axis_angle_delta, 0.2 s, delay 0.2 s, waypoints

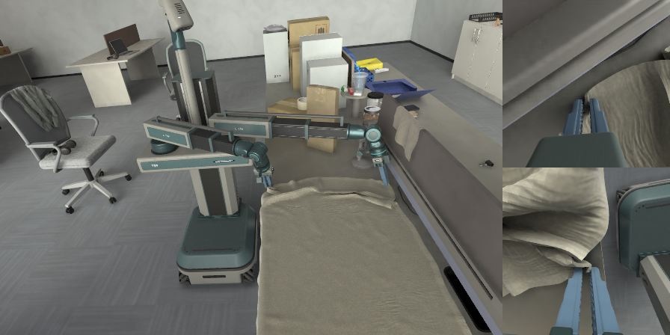R 285 373 16, -31 11 -94, -26 -96 -3, 10. L 312 898 17, 21 27 -94, 87 -50 5, 9. Camera 1442 432 848, -84 -9 -53, -5 99 -10

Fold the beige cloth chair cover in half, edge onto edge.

right position: 0.2 0.8 0.0; rotation: -0.91 -0.41 0.06 0.5; gripper: 0.5
left position: 0.7 -0.4 0.0; rotation: -0.69 -0.72 0.10 0.5; gripper: 0.4
